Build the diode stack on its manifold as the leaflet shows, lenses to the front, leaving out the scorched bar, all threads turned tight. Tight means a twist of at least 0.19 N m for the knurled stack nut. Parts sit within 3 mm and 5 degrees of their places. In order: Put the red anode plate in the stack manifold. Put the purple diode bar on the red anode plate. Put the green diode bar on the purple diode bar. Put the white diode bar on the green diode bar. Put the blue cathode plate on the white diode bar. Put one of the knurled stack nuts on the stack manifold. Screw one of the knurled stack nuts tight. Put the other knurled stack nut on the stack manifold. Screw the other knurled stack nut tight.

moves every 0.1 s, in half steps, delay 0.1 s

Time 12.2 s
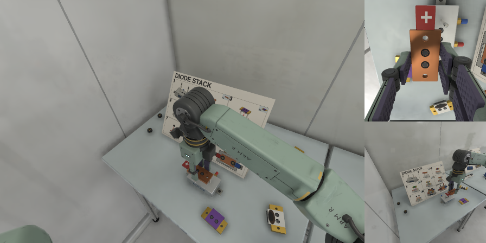C542 R502620326500600500563500578037e561585263

R512518528
R508514514
R503510507
R501506502
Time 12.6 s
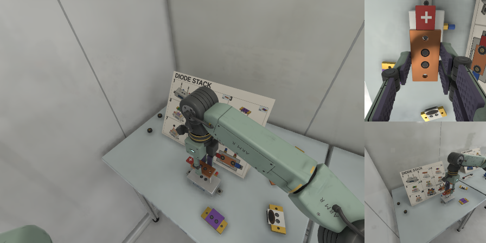C542 R504624332500600500563500578037e561587266

hold
hold
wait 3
R500502500
R500508500
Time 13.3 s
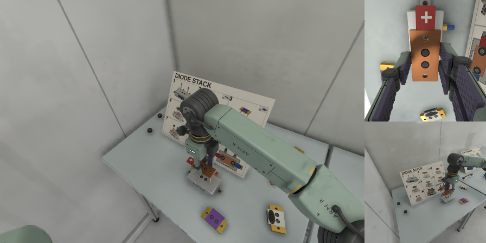C542 R504625332500600500563500578037e561588266

R500512500
R498510501
R500510500
R500510500
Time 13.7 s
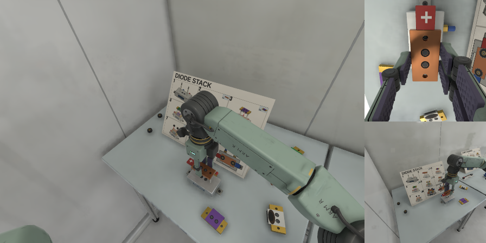C542 R504627332500600500563500578037e561589266

R500510500
R500510500
R500510500
R500510500
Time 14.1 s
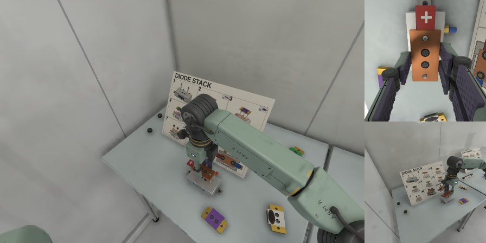C542 R504629333500600500563500578037e561590266

R500510500
R500510500
R500510500
R500510500
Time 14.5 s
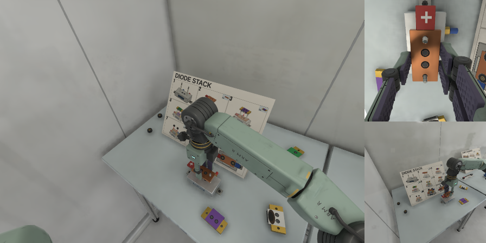C542 R504632333500600500563500578037e562591266

R500510500
R500510500
R500510500
R500510500
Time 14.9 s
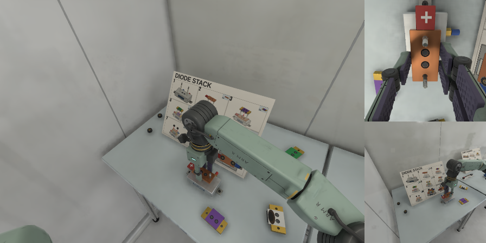C542 R504634333500600500563500578037e562592266

R500510500
R500510500
R500510500
R499510498
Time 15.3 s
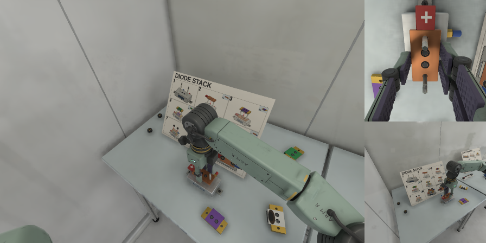C542 R504637333500600500563500578037e563593266

R499510498
R500510500
R500510500
R500510500
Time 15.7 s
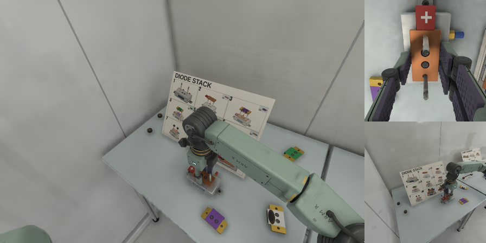C542 R504639332500600500563500578037e563594266

hold
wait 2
R500502500500500500510
hold
hold
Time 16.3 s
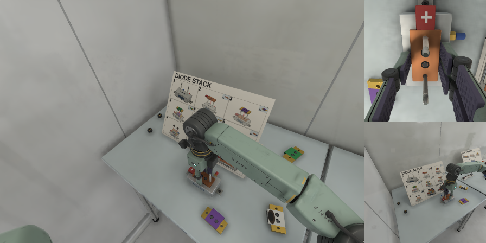C542 R504640332500600500563500578037e563595266

hold
hold
hold
hold
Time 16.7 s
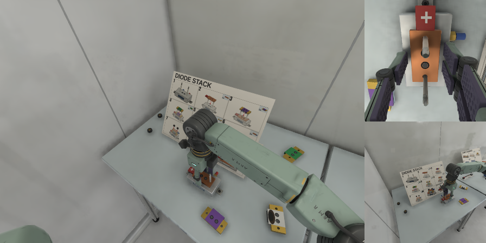C542 R504641333500600500563500578047e563595266

hold
R500482500
R500460500500498500540
R499430498500490500540e489454494
R496414495498476501540e485438489
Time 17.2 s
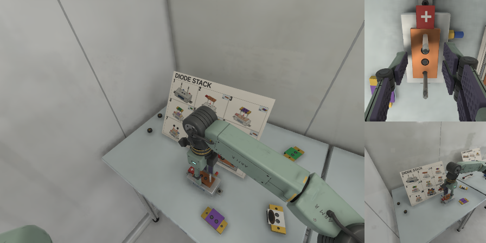C542 R504637333500600500562500578048e563593266

R484424478500450500536e488458492
R474454459500424500500e499490494
R484500437500410500500e514508468
R500532424498408501500e524512440
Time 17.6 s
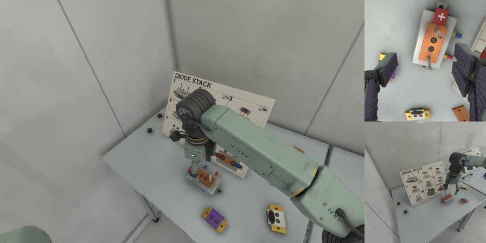C542 R501623328500600501534499594079e561585264

R517548417498408501500e530526424
R526548419500410500500e528528414
R531546426500416500500e522520408
R528542434498424501500e516522419
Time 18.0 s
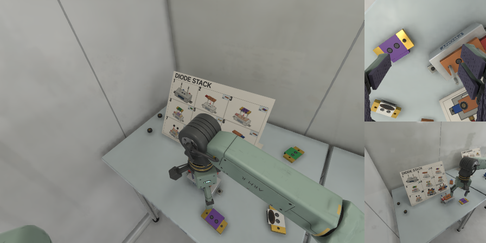C542 R504630312500600501470499595090e566589250

R523538447498438501500e510524437
R518534462497452499500e506510447
R510528478497472499500e501500467
R504520489500486500500e499500483
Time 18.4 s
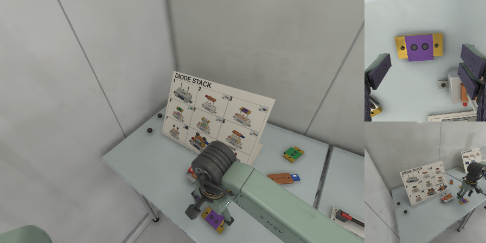C542 R509638301500600500431500572090e569593235

R500512496500496500500e500504496
hold
hold
hold
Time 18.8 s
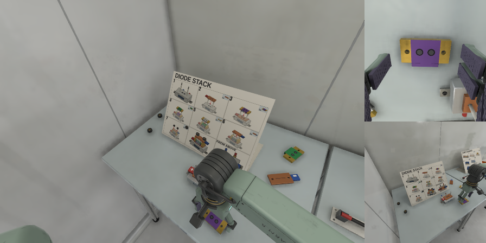C542 R509641299500600500426500568090e569594233

R501512502500502500500
R501526502
R500532500
R499528498
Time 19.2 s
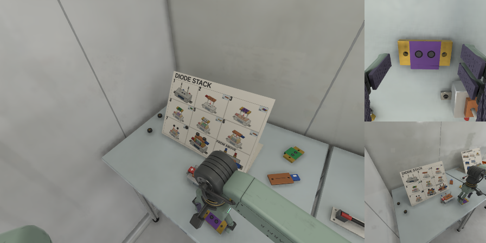C542 R509645300500600500427500568090e569595233

R500520500
R500514500500502500478
hold
hold
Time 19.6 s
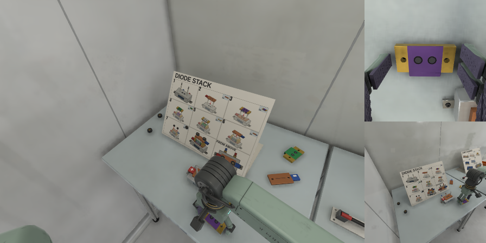C542 R509649300500600500427500569086e570597233

R500500500
hold
hold
R500484500500504500492
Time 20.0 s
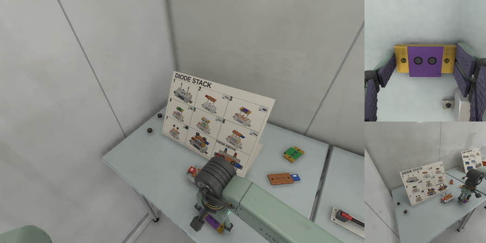C542 R509649300500600500428500569076e570597233

R500466500500510500500
R500454500500536500500
R501454502500562500500
R499452507500582500500
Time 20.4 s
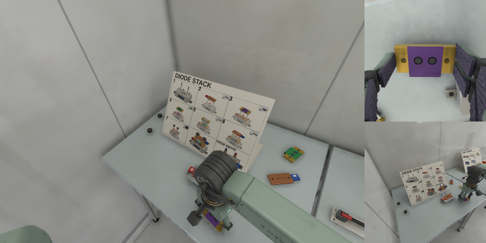C542 R509642300500600500440500580075e569593232

R497454512500588500500
R497456519500592500500e483456507
R498462525500592500500e494482522
R496466532501590502500e497496538
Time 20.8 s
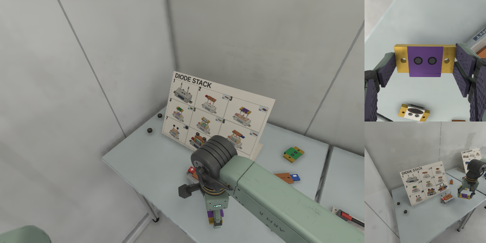C542 R509633302500600500499500600075e564581231

R494470537500592500500e496492541
R493474540500592500500e496494545
R494478542500592500500e492488543
R495480544502592499500e492490543
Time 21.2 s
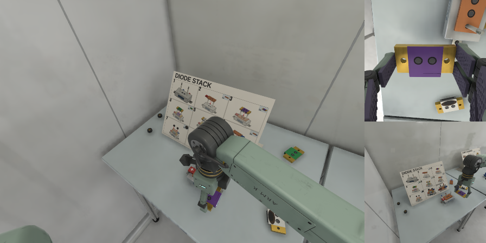C542 R508627310500600499560501580075e564579239

R493484544502592499500e490492543
R493486544500590500500e489490541
R493486544500590500500e490496543
R494488546500592500500e490498543
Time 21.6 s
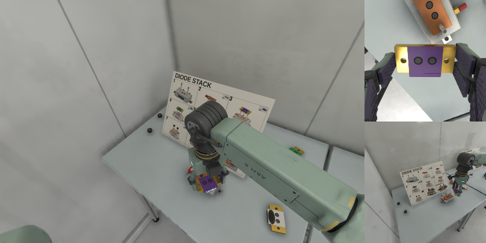C542 R506624319500600499596500527075e562577248

R494492546502592499500e488500544
R495494544502586499500e489502541
R494498537502578499500e492506536
R496504530500564500500e491498525
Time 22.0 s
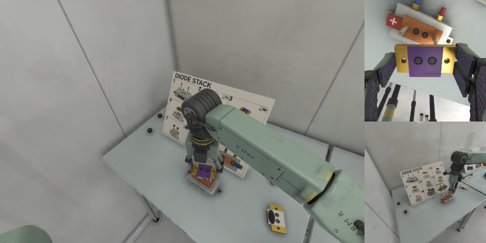C542 R505622328500600500594500465075e559577257

R497510523500550500500e494504522
R497514512500530500500e503518516
R498516505500514500500e507526512
R500510500e506516504
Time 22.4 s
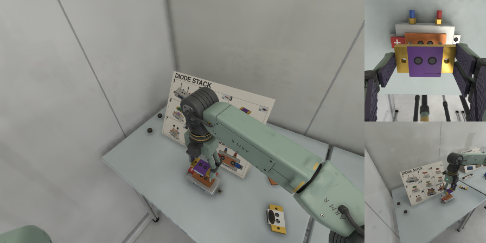C542 R504625333500600500579500438075e559579262

hold
hold
hold
R500500500
R500504500
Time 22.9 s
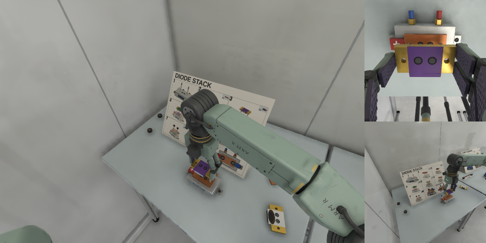C542 R504626333500600500578500438075e559581263

R500508500
R500510500
R500512500
R500512500
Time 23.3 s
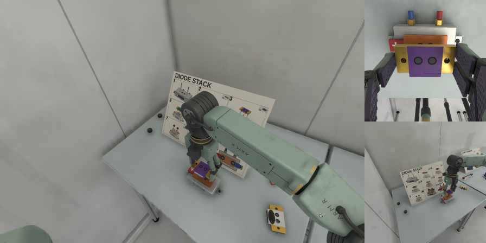C542 R504628333500600500578500438075e560582263

R500510500
R500510500
R499512498
R500512500
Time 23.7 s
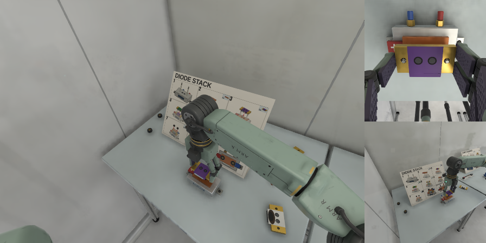C542 R504630333500600500578500438075e560582263

R500510500
R500510500
R500510500
R500510500
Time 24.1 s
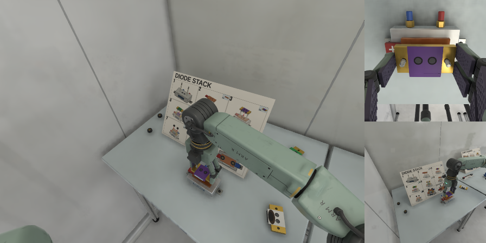C542 R504633333500600500578500438075e560584263

R500510500
R500512500
R500510500
R500510500
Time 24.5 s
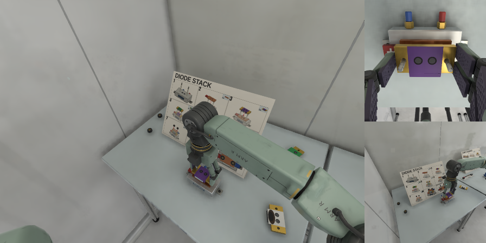C542 R504636333500600500578500438075e561585263

R500510500
R500510500
R500510500
R499512498
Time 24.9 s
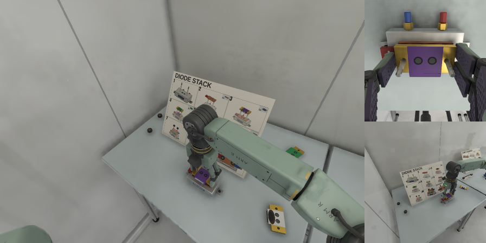C542 R504638333500600500578500438075e561586263

R499510498
R500506500
hold
hold
R500502500500502500510
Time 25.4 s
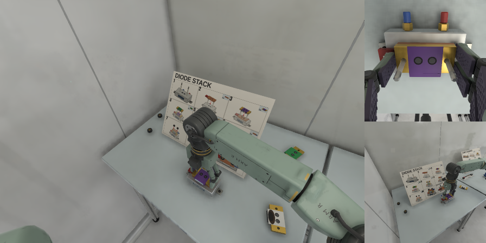C542 R504640333500600500578500438075e561586263

hold
hold
hold
hold
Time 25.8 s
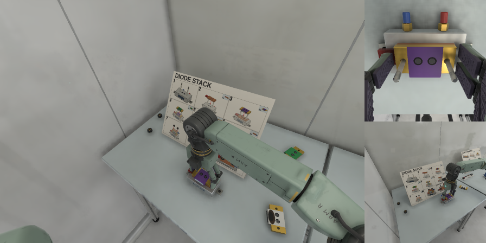C542 R504640333500600500578500437086e561586263

hold
R500480500
R502458499500500500504
R506428498500508500500
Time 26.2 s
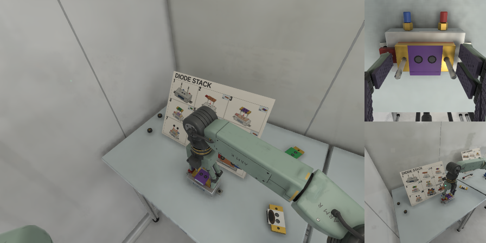C542 R504637333500600500578500437086e561586263

R517412495499518503500
R552420484495538504500e501472461
R586446472492554508500
R611478465493562509500
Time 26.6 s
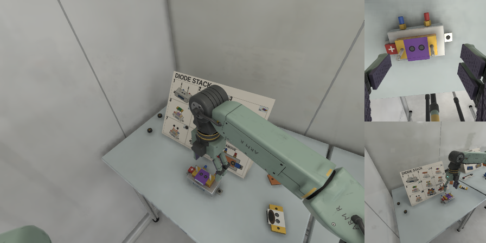C542 R511621330498600498564500423090e560579259

R617502463495562509500
R623516462495564509500
R618518465496562511500
R621520468498564510500
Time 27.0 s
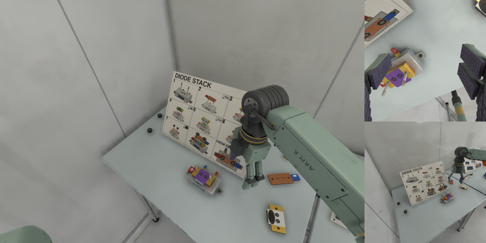C542 R535622323489599498525500403089e564580241

R621518477499562509500
R619518499499562509500e508522473
R616520527501562508500
R605522557501562508500
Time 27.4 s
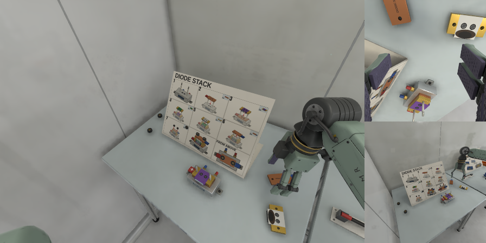C542 R560625320481598504480500402090e566584230

R594520582503562507500
R585518596505562507500
R577518600507560506500
R571518596508558503500
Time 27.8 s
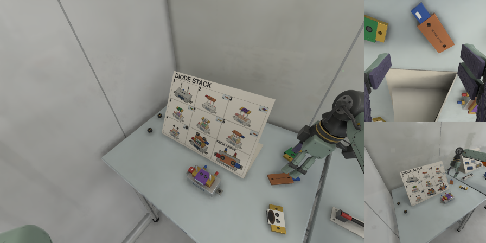C542 R580629337479597514440498420090e567587241

R564518588508554503500
R552518571507542501500
R538520553506532499500
R523520534504520498500
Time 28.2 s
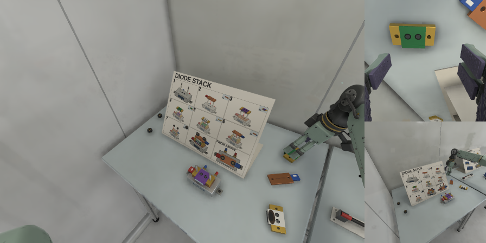C542 R592633353482595525416499446090e565591256

R510518518
R501510508
R498504505502500499500
hold
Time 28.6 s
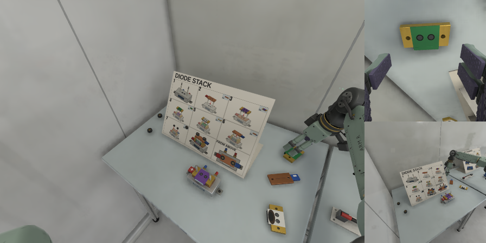C542 R594636356484595527413499451090e565593259

hold
R500500500
hold
R500504500497500497500
R499512498488498492500
R499520498479496487500
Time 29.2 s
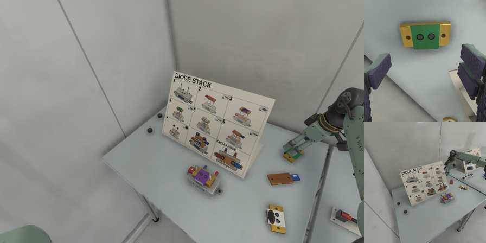C542 R594636356485595527413500451089e565593259

R500526500474494485500
R502528499471494484500
R500528500474494485500
R500528500479496487500
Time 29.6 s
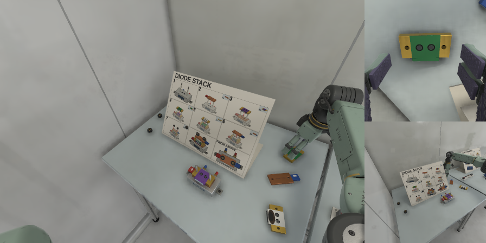C542 R594641356494599510415500448090e561591268

R501530497488498492500
R501526497
R500520500499500498500
R499512503500500500478
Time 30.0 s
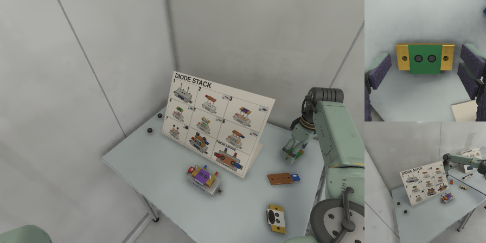C542 R595647355500600500416500446090e560592272

R500506500
R500502500500498500500
R500500500
hold
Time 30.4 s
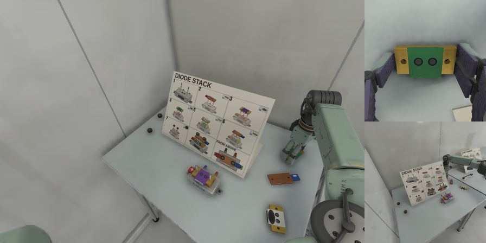C542 R595649355500600500416500446076e560593272

hold
hold
hold
R499482498
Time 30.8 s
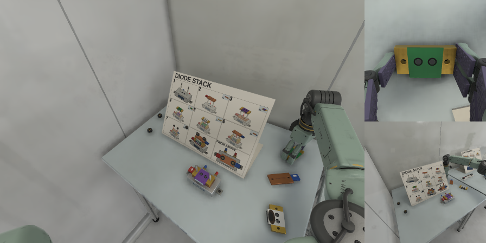C542 R594649356500600500416500445075e560593272

R492462491500494500500
R472450464500476500500
R448450435500458500500
R433458414500444500500
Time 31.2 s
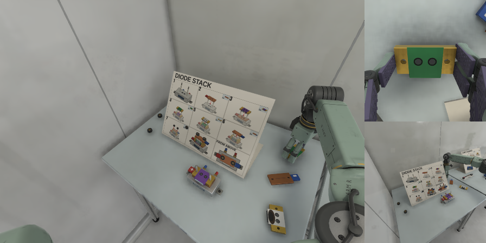C542 R592643353500600500420500440075e560589268

R422466403499438503500
R415474399499436503500e513480383
R414474402499436503500
R407472414499436503500
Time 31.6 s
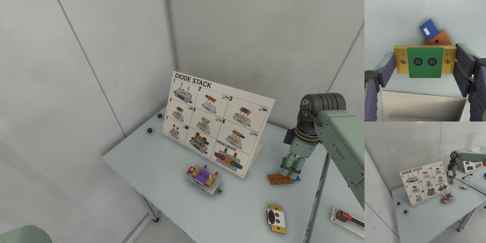C542 R577636334501600501451501413075e564582244

R397470431497436503500
R384470463496434502500
R377472492498434501500
R374474517498436501500
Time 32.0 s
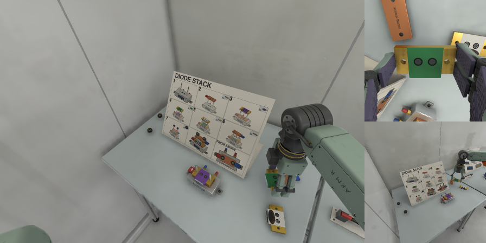C542 R556630320501600501495501400075e563579230

R374474532499436503500
R373474539499434503500e495498580
R376474540499436503500e491500586
R385480536501442502500
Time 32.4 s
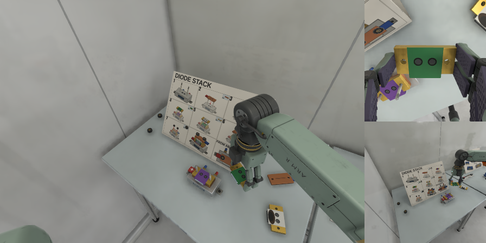C542 R531625325500600500540500409075e562577241

R396486531501446502500
R415498525500456500500
R435510521500466500500
R464520513501480502500
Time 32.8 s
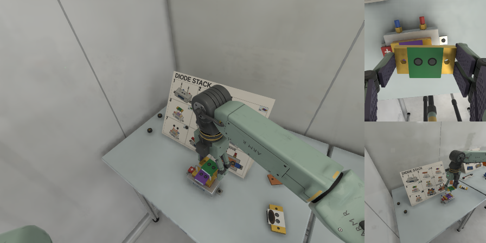C542 R509623331500600500572499430075e559576257

R486520504501492502500
R498512501501498502500
hold
hold
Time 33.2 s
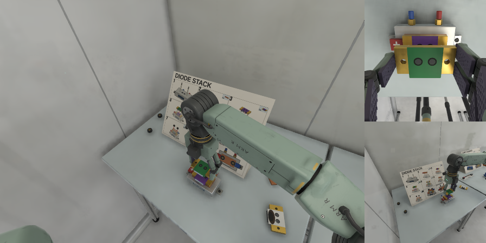C542 R504626333500600500578500437075e558578261

hold
hold
R501504497
R501508497
R500510500
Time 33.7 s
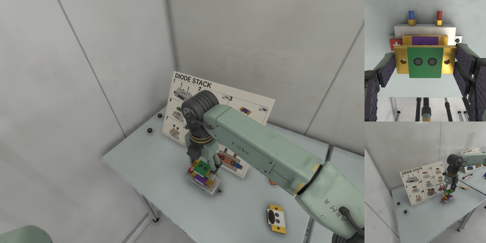C542 R504627333500600500578500437075e558578261

R500510500
R500512500
R500512500
R500510500
